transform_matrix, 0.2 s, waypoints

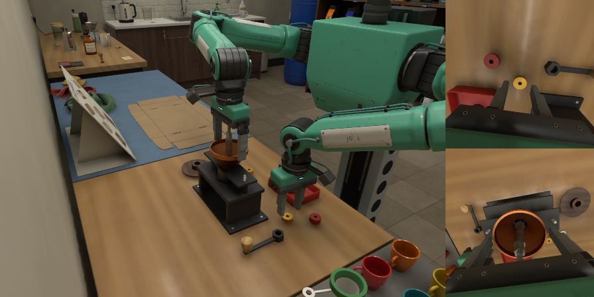R 602 16 188, -1 1 -100, -7 -100 -1, 110. L 513 164 46, 0 0 -100, 99 -13 0, 42. Base. Camera 1009 592 568, -49 -73 -48, -83 55 1
right matrix: 0.997 -0.075 -0.006 0.602 -0.074 -0.997 0.010 0.016 -0.007 -0.010 -1.000 0.188; gripper: 0.110
left matrix: 0.133 0.991 0.003 0.513 0.991 -0.133 -0.004 0.164 -0.004 0.004 -1.000 0.046; gripper: 0.042
base: 0.000 0.000 0.000

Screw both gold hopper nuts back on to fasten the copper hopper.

right matrix: 0.997 -0.075 -0.004 0.600 -0.075 -0.997 0.011 0.015 -0.005 -0.011 -1.000 0.235
left matrix: 0.133 0.991 0.004 0.512 0.991 -0.133 -0.004 0.164 -0.004 0.005 -1.000 0.046
